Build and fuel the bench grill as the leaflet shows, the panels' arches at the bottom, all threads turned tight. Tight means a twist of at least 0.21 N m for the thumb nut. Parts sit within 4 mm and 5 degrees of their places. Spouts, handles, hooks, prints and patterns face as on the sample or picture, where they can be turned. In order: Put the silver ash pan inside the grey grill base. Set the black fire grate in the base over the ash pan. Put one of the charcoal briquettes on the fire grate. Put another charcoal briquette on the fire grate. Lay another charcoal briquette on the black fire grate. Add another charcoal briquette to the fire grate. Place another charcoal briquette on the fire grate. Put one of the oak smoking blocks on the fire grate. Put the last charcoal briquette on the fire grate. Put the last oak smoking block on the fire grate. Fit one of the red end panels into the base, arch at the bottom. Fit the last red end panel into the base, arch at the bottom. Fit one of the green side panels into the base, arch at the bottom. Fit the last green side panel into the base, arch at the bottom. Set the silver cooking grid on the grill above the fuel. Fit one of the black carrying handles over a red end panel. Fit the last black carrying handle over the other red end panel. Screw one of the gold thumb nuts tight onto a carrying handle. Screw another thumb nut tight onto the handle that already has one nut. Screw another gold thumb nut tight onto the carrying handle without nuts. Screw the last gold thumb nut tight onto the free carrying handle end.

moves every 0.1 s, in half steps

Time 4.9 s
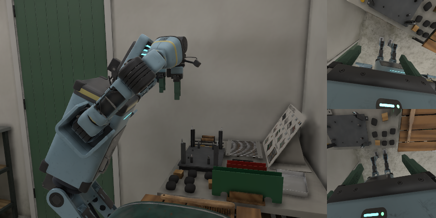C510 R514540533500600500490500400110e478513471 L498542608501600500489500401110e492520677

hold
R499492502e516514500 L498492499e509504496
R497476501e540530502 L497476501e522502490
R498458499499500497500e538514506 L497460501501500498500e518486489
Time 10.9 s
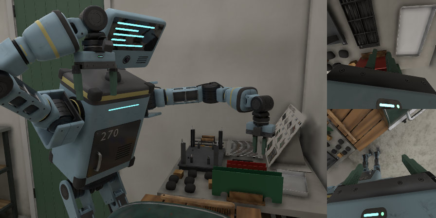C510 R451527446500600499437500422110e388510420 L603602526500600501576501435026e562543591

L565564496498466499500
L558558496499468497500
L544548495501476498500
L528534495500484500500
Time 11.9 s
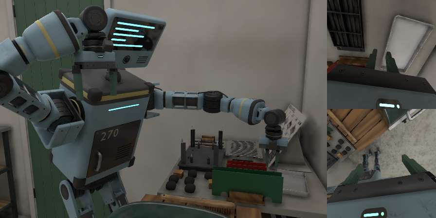C510 R451527446500600499437500422110e388510420 L617617525500600500590500457026e561552577

L504486498
L513484494498498499500
L520488489
L519502488
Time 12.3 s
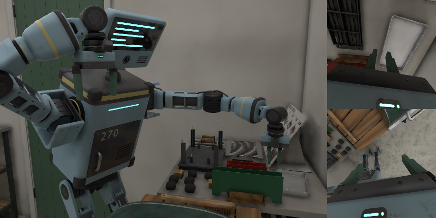C510 R451527446500600499437500422110e388510420 L619614524500600500591500458026e560552573

L512514491
L506514497
L503506499
hold
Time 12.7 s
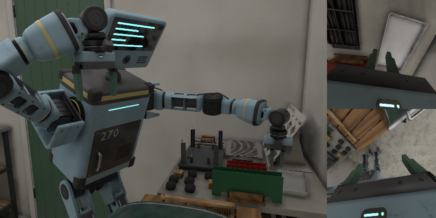C510 R451527446500600499437500422110e388510420 L621616522500600500591500458026e559554569

hold
L500500500
hold
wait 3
L499500502
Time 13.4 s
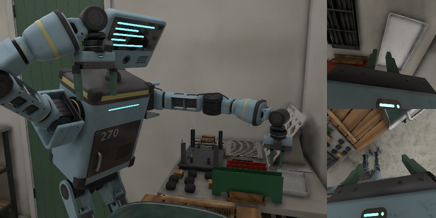C510 R451527446500600499437500422110e388510420 L621616523500600500591500458026e559554569

hold
hold
hold
L500510500
L500526500
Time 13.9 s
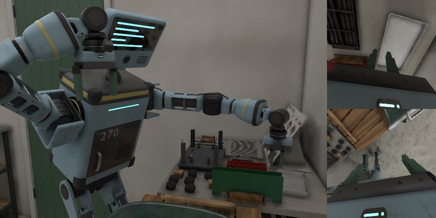C510 R451527446500600499437500422110e388510420 L621616523500600500591499458026e559554569

L500544500
L500556500
L500558500
L500552500
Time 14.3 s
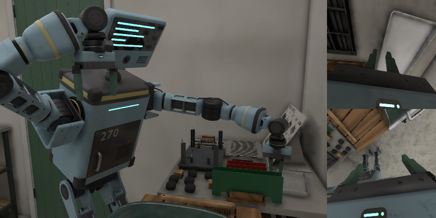C510 R451527446500600499437500422110e388510420 L621628523500600500591500458026e558560566

L500538500
L500526500
hold
hold
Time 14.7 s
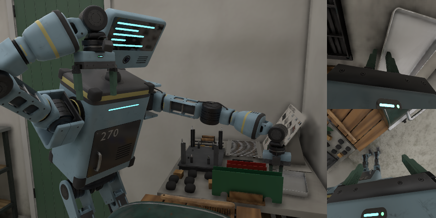C510 R451527446500600499437500422110e388510420 L621633523500600500591500458026e556564563

hold
L500504500500500500474
hold
hold
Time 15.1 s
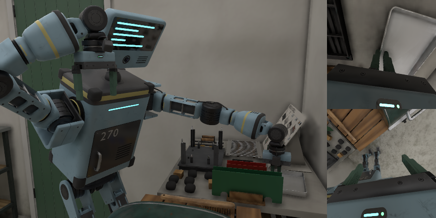C510 R450527446500600499437500422110e388510420 L621633523501600499591499458004e556564563

hold
hold
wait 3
L502492501
L502476501
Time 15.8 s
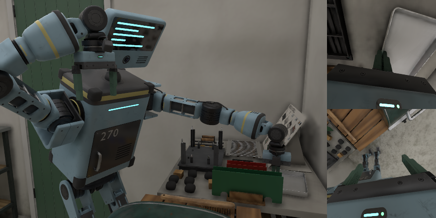C510 R451527446500600499437500422110e388510420 L621633523500600500591500458003e556563563

L502448501
L498422499e518448538
L496402502498504499500e517436542
L493392508500510500500e512436544
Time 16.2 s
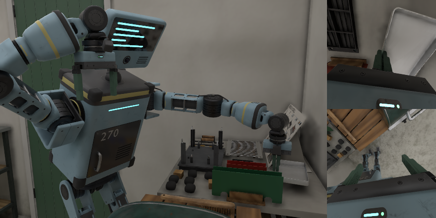C510 R451527446500600499437500422110e388510420 L621621523501600500591499458003e560554570

L487396515500520500500e511442553
L480414523500530500500e510454559
L478432526500536500500e505462560
L475446527500538500500
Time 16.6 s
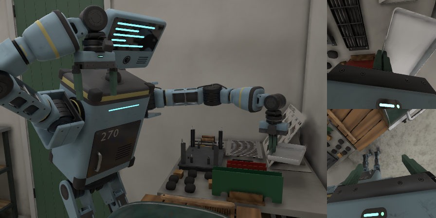C510 R451527446500600499437500422110e388510420 L617599527501600500580499440003e561543582

L474462529500540500500
L477466528499540502500
L475474527499538502500
L475478527500538500500
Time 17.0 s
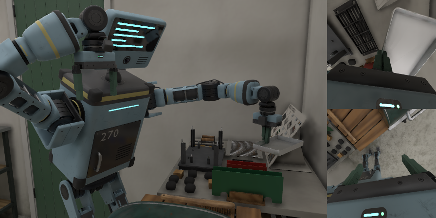C510 R451527446500600499437500422110e388510420 L611592534500600499559499419003e561540593

L475482527500538500500
L475484527498538499500
L475488527498538499500e494490543
L477490528500538500500
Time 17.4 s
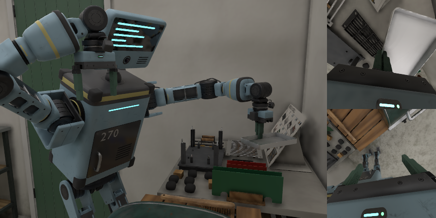C510 R451527446500600499437500422110e388510420 L607589539501600499536499407003e560539603

L475490527500538500500
L474494529499540502500
L475494527499538502500
L475494527500538500500
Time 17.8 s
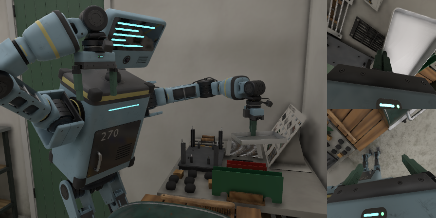C510 R451527446500600499437500422110e388510420 L601587546500600499504499400003e559539611

L475496527500538500500
L475496527500538500500
L475498527500538500500
L477500528500538500500
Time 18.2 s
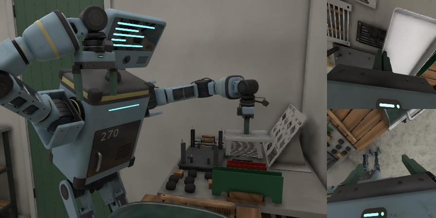C510 R451527446500600499437500422110e388510420 L595587552501600499476500403003e556540619

L476500530499538502500
L474500529499538502500
L475500527500540500500
L475502527500540500500
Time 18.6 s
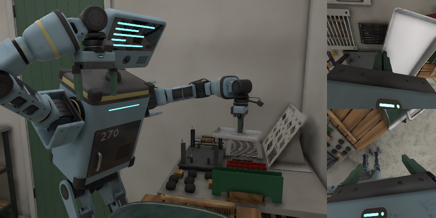C510 R451527446500600499437500422110e388510420 L590587558501600499448500414003e553542626

L475502527499538502500e485498530
L475500527499538502500
L475498527500538500500
L474500529500538500500
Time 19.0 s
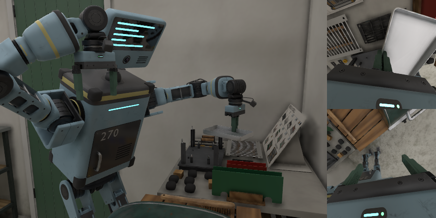C510 R451527446500600499437500422110e388510420 L585587564500600499426500433003e550542633

L474500529500538500500
L475500527499538502500
L475502527499538502500
L475500527500538500500
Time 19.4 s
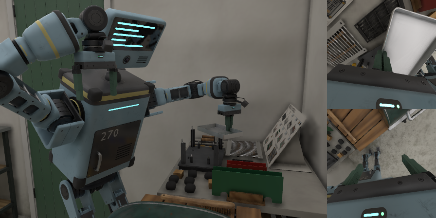C510 R451527446500600499437500422110e388510420 L579588570500600499410500457003e546545639

L475500527500538500500
L474500529499538502500
L474502529501538503500
L477500528500540500500
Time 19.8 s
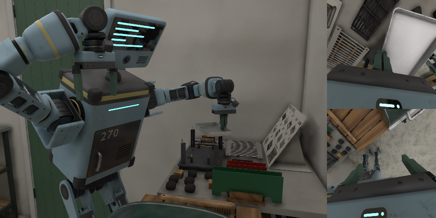C510 R451527446500600499437500422110e388510420 L574588576500600499401500484003e541547645

L477500528500540500500
L475502527500538500500
L476508526501534503500
L480516523501532503500
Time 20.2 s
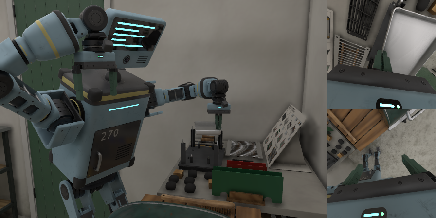C510 R451527446500600499437500422110e388510420 L570588581500600499400500510003e536548651

L483538518500526500500
L488562514500518500500
L492582509501510503500
L495588504501506503500
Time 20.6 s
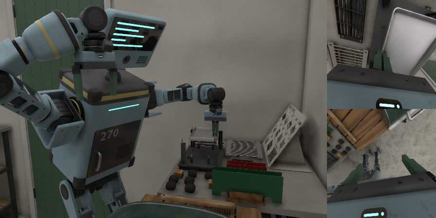C510 R451527446500600499437500422110e388510420 L566601585499600500404499527003e532550654

L496574502500504500500
L499550502
L500524500
L500510500
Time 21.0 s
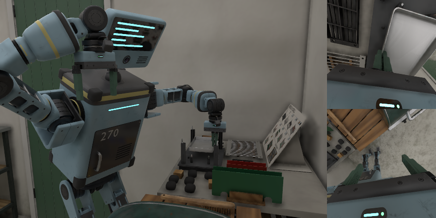C510 R451527446500600499437500422110e388510420 L566613585499600500404500529003e532551654

hold
hold
hold
L500506500
L502516501
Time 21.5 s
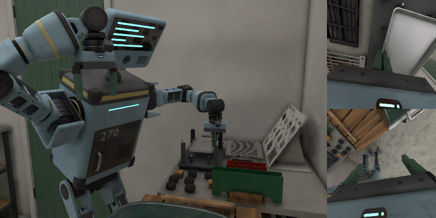C510 R451527446500600499437500422110e388510420 L566614585500600499404500529003e532551654

L501526503
L501532503501500498500
L499536502
L499538502
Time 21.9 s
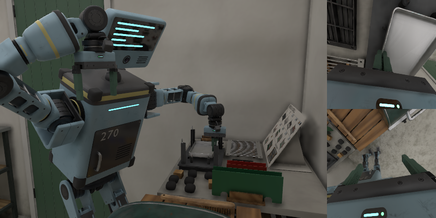C510 R451527446500600499437500422110e388510420 L566621586500600500404501529003e532551654

L502532501
L502522501
L499512502
L499504502
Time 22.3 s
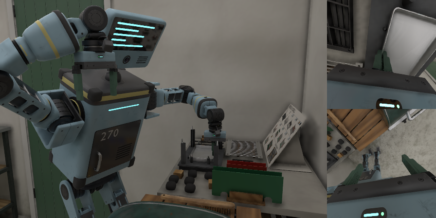C510 R451527446500600499437500422110e388510420 L566626585500600499404500529003e533552653

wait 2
L500500500
L498500499
hold
L498502499502500501513
hold
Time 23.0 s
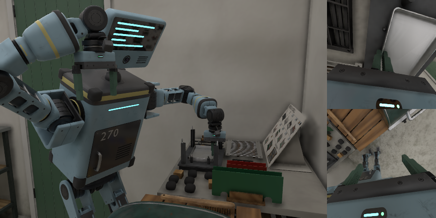C510 R451527446500600499437500422110e388510420 L566626585500600500404500529013e533552653

hold
hold
L499500502
L501490503
L502478501
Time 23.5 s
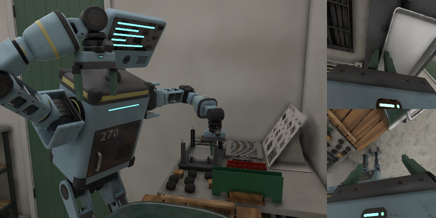C510 R451527446500600499437500422110e388510420 L566625586500600500404500529016e533552653

L503466499498498499500
L505460496500494500507
L510466490500486500500
L516476484500478500500
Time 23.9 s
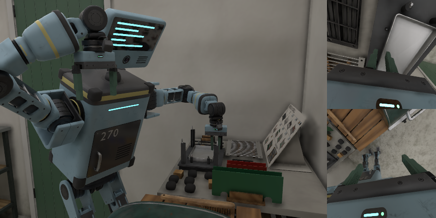C510 R451527446500600499437500422110e388510420 L567618585500600500403500524023e533551653

L522486478500470500500
L524490474500464500500
L525496473500462500500
L527500474500462500500
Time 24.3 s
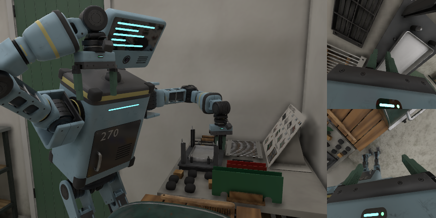C510 R451527446500600499437500422110e388510420 L573615579500600500400500496023e538551649

L527502474500462500500
L528504472500462500500
L526506471500464500500
L525506473499464497500
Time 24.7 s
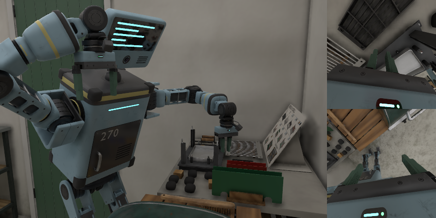C510 R451527446500600499437500422110e388510420 L579616573500600500405500468023e544551642

L527506474499462497500
L528508475500462500500
L527510474500462500500e522494469
L525510473500462500493e521494468
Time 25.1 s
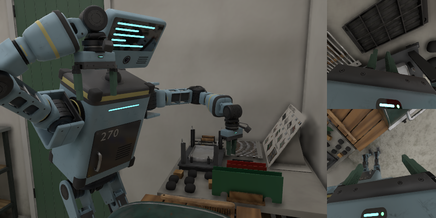C510 R451527446500600499437500422110e388510420 L584618568500600500416500446023e548551636

L528508472498464499500
L527508474500464500500
L527512474500462500500
L526510471500462500500
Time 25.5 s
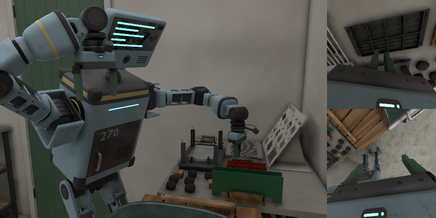C510 R451527446500600499437500422110e388510420 L589620562500600499434500425016e552551629

L525512473501462498500
L527512474499462497507
L526514475498466499500
L522514478500470500500
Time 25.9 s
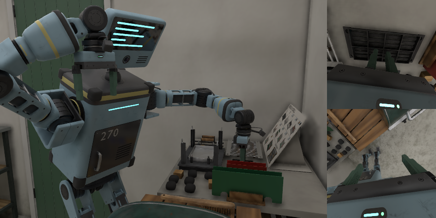C510 R451527446500600499437500422110e388510420 L596623556501600499460500408023e555553622

L517514482500476500500
L511512488500482500500
L506508494
L503504499
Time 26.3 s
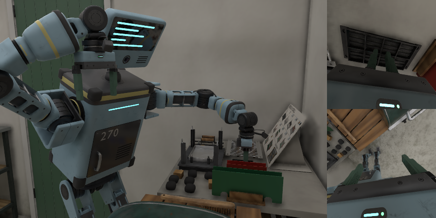C510 R451527446500600499437500422110e388510420 L598625554500600500470500405023e557554618

hold
hold
hold
L500508500
L500518500
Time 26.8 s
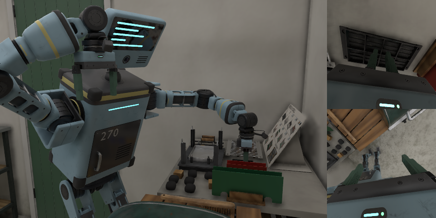C510 R451527446500600499437500422110e388510420 L598627554501600499470500405023e557554618

L500528500
L500532500e501504494
L500528500
L501516498
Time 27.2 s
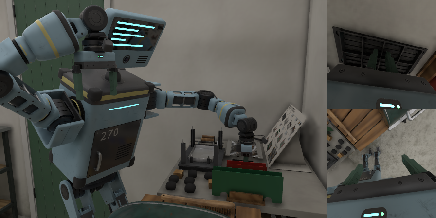C510 R451527446500600499437500422110e388509420 L598632554501600499470500405023e557556617

L500510500
hold
hold
L500500500500500500478
hold
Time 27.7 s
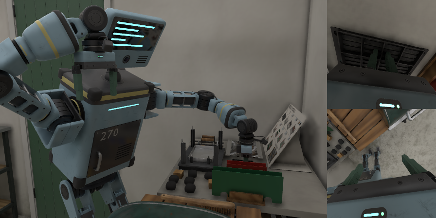C510 R451527446500600499437500422110e388510420 L598633553501600499470500405016e557556616

hold
hold
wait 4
L500490500
L500476500
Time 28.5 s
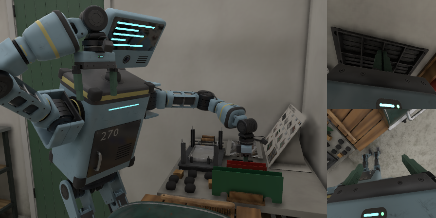C510 R451527446500600499437500422110e388510420 L598632554501600500470500405003e557556617

L500450500
L497428501498498499500
L494406503
L489396507
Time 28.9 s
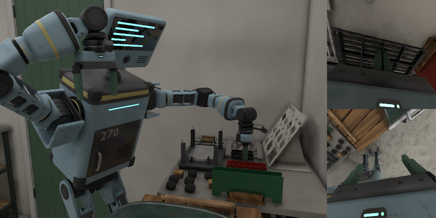C510 R451527446500600499437500422110e388509420 L597616554501600499471499404003e556552620

L482390511e491464525
L476394518e489468528
L465402528e484476537
L453410538e477480544
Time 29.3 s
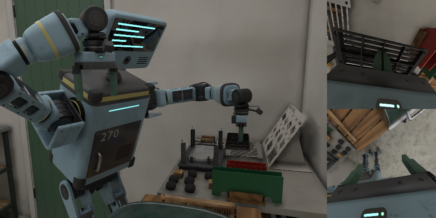C510 R451528446500600499437500422110e388510420 L591596559502600499471500404003e554546627

L441428547e470486552
L431446555
L422476564501500503500
L418490566
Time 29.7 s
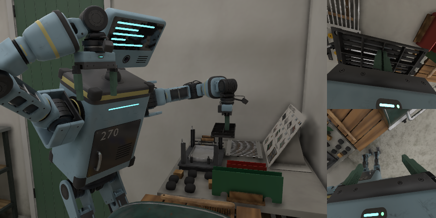C510 R451527446500600499437500422110e388509420 L578587570502600499471499404003e545545640

L416500567
L417504565
L428510558
L441522547e448522546
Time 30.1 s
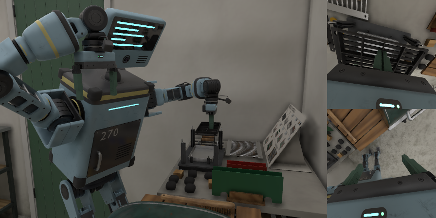C510 R451527446500600499437500422110e388509420 L560589585502600499471499404003e532549654

L458548533e457522535
L474572522e467516525
L488580509e480506514
L494582503e493504505
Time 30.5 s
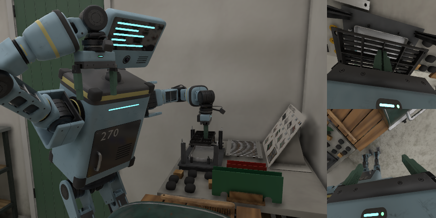C510 R451527446500600499437500422110e388510420 L555602588501600499471499404003e524552660

L498564499
L500542500
L500518500
L498506499
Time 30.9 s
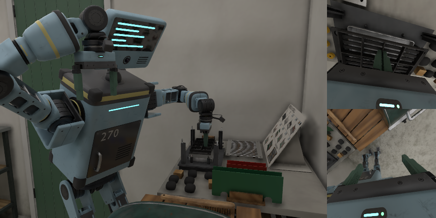C510 R451527446500600499437500422110e388510420 L555613588501600499471499404003e524552660

hold
L500496500
hold
hold
L500502500502500501500
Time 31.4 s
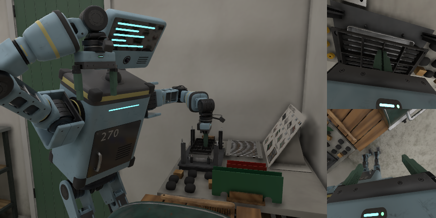C510 R451527446500600499437500422110e388510420 L555614588501600499471499404003e524552660

L500506500503500502500
L500510500
L500512500
L500512500
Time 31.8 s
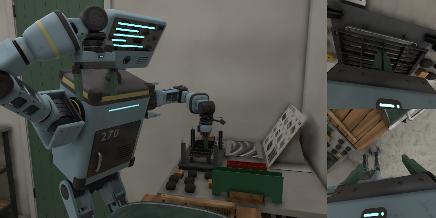C510 R451527446500600499437500422110e388510420 L555617588500600500471500404003e525552659

L500510500
L500506500
L500502500
hold
hold
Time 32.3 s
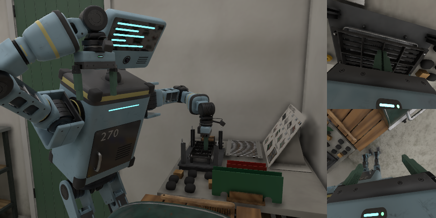C510 R451527446500600499437500422110e388510420 L555618588501600500471500404003e525552659

L499498502
hold
hold
L499502502502500501515
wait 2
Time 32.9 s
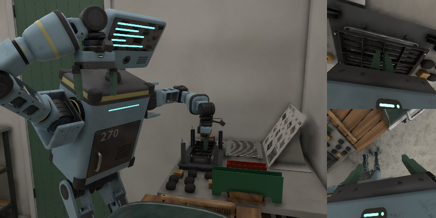C510 R451527446500600499437500422110e388510420 L555618589501600500471500404009e525552659

L498502499
L498500499
L499492497
L499478497
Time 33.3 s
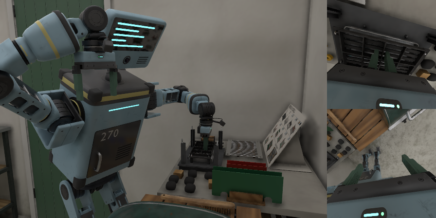C510 R451527446500600499437500422110e388510420 L555618589500600501471501404018e525552659

L500458488498498499500
L498442476500492500536
L497436450500484500500
L494440423500476500500
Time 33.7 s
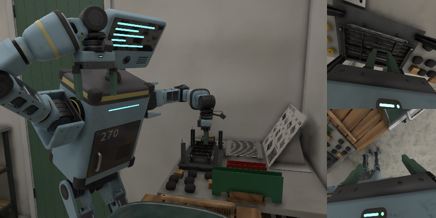C510 R451527446500600499437500422110e388510420 L555606583501600500477500403036e530551656

L492448405499470502500
L491456400499468502500e579474419
L491460396500468500500e575468409
L492464398500468500500e566466402
